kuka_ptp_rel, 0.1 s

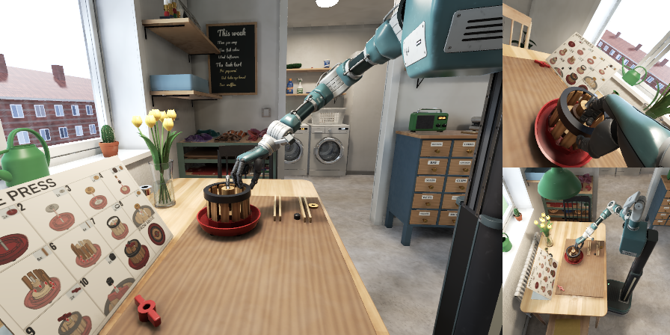R joints 58 53 -101 96 37 -7 38, 511 -105 888, 11 24 -96, 73 64 24, 24, tips 15 27 124, 23 66 126, 7 66 125, -10 40 62, -22 39 56. Torso joints 846. Base. Camera 254 612 1136, 31 -92 -24, -95 -31 -1

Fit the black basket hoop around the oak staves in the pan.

PTP_REL {A1 2.94, A2 0.48, A3 -1.64, A4 2.11, A5 1.32, A6 -2.62, A7 -0.04}
GRIP(22.5)
